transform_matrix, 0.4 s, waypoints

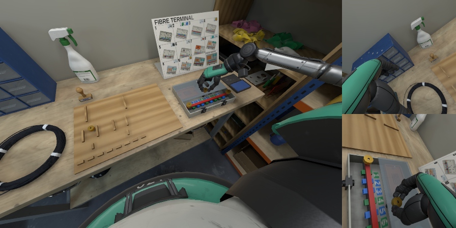R 456 -333 962, 0 1 -100, 55 83 1, 15, tips 15 33 123, 24 62 124, 6 65 125, -9 40 59, -21 39 53. L 361 378 1302, 0 -1 -100, -99 -16 0, 96, tips 15 12 123, 21 -106 124, 4 -106 125, -13 -107 122, -28 -104 102. Base. Head -18 52. Camera 95 -23 1363, 54 -19 -82, -30 -95 2
right matrix: -0.832 0.554 -0.001 0.456 0.554 0.832 0.014 -0.333 0.008 0.011 -1.000 0.962; gripper: 0.015; thumb: 0.015 0.033 0.123; index: 0.024 0.062 0.124; middle: 0.006 0.065 0.125; ring: -0.009 0.040 0.059; little: -0.021 0.039 0.053
left matrix: 0.164 -0.986 0.001 0.361 -0.986 -0.164 -0.006 0.378 0.006 0.000 -1.000 1.302; gripper: 0.096; thumb: 0.015 0.012 0.123; index: 0.021 -0.106 0.124; middle: 0.004 -0.106 0.125; ring: -0.013 -0.107 0.122; little: -0.028 -0.104 0.102
base: 0.000 0.000 0.000
head: -0.307 0.906

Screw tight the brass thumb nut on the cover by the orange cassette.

right matrix: -0.697 0.717 0.002 0.455 0.717 0.697 0.014 -0.331 0.009 0.011 -1.000 0.963; gripper: 0.000; thumb: 0.017 0.056 0.114; index: 0.022 0.052 0.120; middle: 0.006 0.052 0.119; ring: -0.010 0.041 0.057; little: -0.021 0.040 0.052
left matrix: 0.164 -0.986 0.001 0.361 -0.986 -0.164 -0.006 0.378 0.006 0.000 -1.000 1.301
